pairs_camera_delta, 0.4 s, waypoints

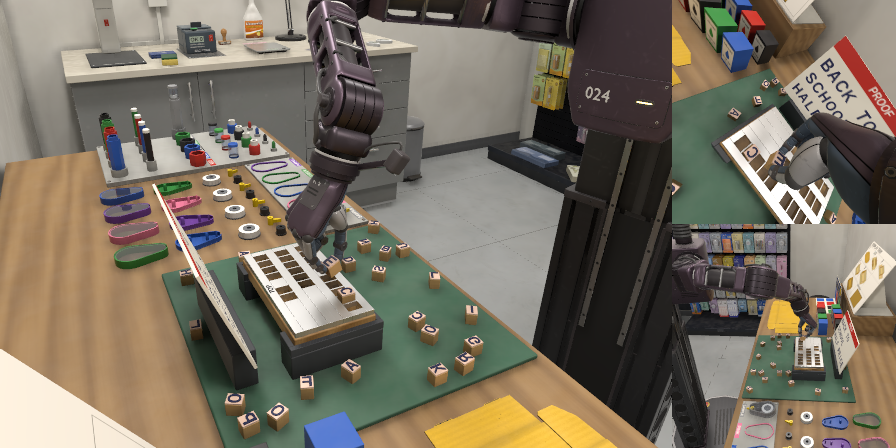R -9 49 705, 21 75 62, -75 53 -40, 7, tips 13 26 104, 13 53 106, 6 38 52, -8 36 47, -18 35 43. Base. Camera 491, 0 -89 -46

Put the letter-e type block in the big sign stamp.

position x=+27 y=+22 z=-32 rotation rx=+8.6 ry=+4.0 rz=+12.9 grip=-7 thumb thumb_x=+2 thumb_y=+13 thumb_z=-4 index index_x=+2 index_y=-14 index_z=-4 middle middle_x=+0 middle_y=+0 middle_z=+0 ring ring_x=+0 ring_y=+0 ring_z=+0 little little_x=+0 little_y=+0 little_z=+0 | base forward=+0 left=+0 turn_left=+0.0
